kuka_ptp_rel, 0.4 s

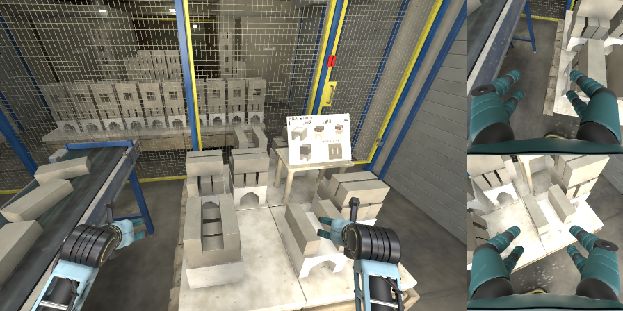R joints 4 -3 7 126 -10 -84 95, 519 -312 513, 68 -21 -70, -29 -96 0, 73, tips 18 -45 131, 19 45 131, -19 45 131, -19 -45 131. L joints 2 23 -2 126 4 -85 119, 517 320 511, 68 21 -70, 30 -95 0, 73, tips 19 45 131, 19 -44 131, -19 -45 131, -19 44 131. Torso joints 802. Base. Head 0 31. Camera 143 1 1004, 85 0 -52, 0 -100 0

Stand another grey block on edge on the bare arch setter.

R: PTP_REL {A1 0.18, A2 0.05, A3 0.10, A4 -0.35, A5 0.09, A6 0.09, A7 -0.02}
R: GRIP(73.6)
L: PTP_REL {A1 0.27, A2 -0.06, A3 -0.21, A4 -0.29, A5 -0.11, A6 -0.02, A7 0.02}
L: GRIP(73.1)
SET_base({forward -14.6, left 106.5, turn_left -5.64})
